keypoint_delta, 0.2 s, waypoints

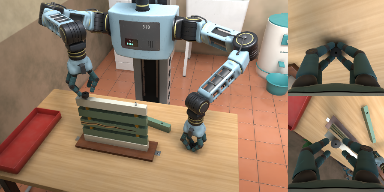R -244 553 799, -1 100 0, 88 1 48, 31, tips 19 -23 131, 19 23 131, -19 23 131, -19 -23 131. L 173 822 751, 0 100 0, 86 0 -52, 5, tips 19 11 131, 19 -11 131, -19 -10 131, -19 10 131. Base. Camera 839, -2 60 80, 100 4 0

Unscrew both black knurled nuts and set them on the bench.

R500502500501500547502500453t500500500i500500500m500500500r500500500 L501499499495501504502501499t500500500i500501500m500500500r500500500 B500500500
